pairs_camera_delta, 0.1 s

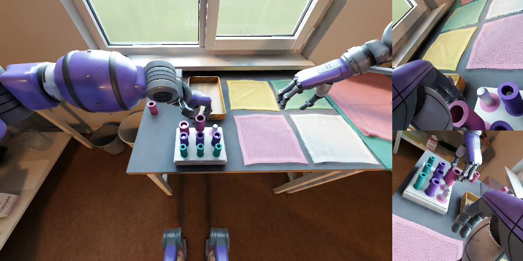R 310 -81 416, 0 57 82, -98 -16 11, 46, tips 15 17 125, 23 77 126, 6 77 125, -10 40 66. L 15 -41 478, 2 59 81, -72 57 -39, 31, tips 15 -22 124, 24 -67 126, 6 -68 125, -10 -44 55. Base. Head 0 55. Camera 494, 0 -57 -82

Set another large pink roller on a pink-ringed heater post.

R: grip=-1 thumb thumb_x=+0 thumb_y=+0 thumb_z=+0 middle middle_x=+0 middle_y=-1 middle_z=+0 ring ring_x=+0 ring_y=+0 ring_z=+0 | L: position x=+0 y=+7 z=+11 grip=-15 thumb thumb_x=+2 thumb_y=-13 thumb_z=-3 index index_x=-1 index_y=+8 index_z=-2 middle middle_x=+0 middle_y=+5 middle_z=-2 ring ring_x=+0 ring_y=+0 ring_z=+0 | base forward=+0 left=+0 turn_left=+0.0 | head pan=-0.2 tilt=+0.0
